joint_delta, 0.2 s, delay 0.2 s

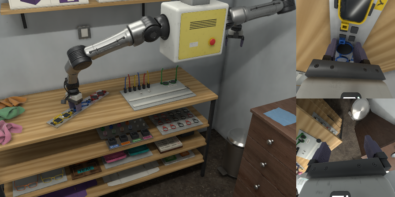R joints 53 111 -79 129 85 -64 56, 241 -520 306, 0 0 -100, -57 -82 0, 94. L joints 17 75 -62 77 81 -44 125, 312 616 30, -1 1 -100, 84 54 0, 47. Torso joints 499. Base. Camera -1198 810 959, 78 -36 -51, -42 -91 0

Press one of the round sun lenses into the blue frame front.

L487516504530519521501500 B500500500
